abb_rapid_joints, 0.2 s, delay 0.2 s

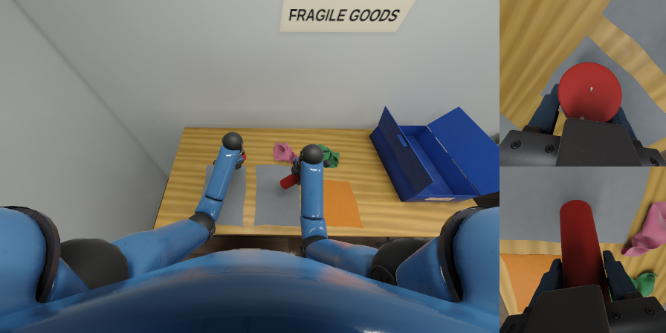R joints 0 6 115 -3 -112 -106, 479 -230 171, 15 -5 -99, 96 25 13, 57. L joints -20 18 97 -8 -102 -45, 563 74 173, 25 5 -97, -85 -47 -25, 57. Torso joints 755. Base. Head 0 58. Camera 100 0 866, 53 0 -85, 0 -100 0
T_ROB_R: MoveAbsJ [0.5,5.7,115.0,-2.9,-112.1,-106.1], vmax, fine, tool0;
T_ROB_R: g_MoveTo 57.3;
T_ROB_L: MoveAbsJ [-19.8,18.4,96.9,-7.8,-102.2,-44.5], vmax, fine, tool0;
T_ROB_L: g_MoveTo 57.5;
Set_torso [754.8];
Set_base [0.0,0.0,0.0];
Set_head [-0.1,57.9];

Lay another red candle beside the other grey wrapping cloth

T_ROB_R: MoveAbsJ [3.2,4.3,111.7,7.2,-110.8,-100.8], vmax, fine, tool0;
T_ROB_R: g_MoveTo 51.6;
T_ROB_L: MoveAbsJ [-21.6,15.6,96.2,-13.7,-106.1,-51.6], vmax, fine, tool0;
T_ROB_L: g_MoveTo 51.5;
Set_base [0.0,-0.1,0.0];
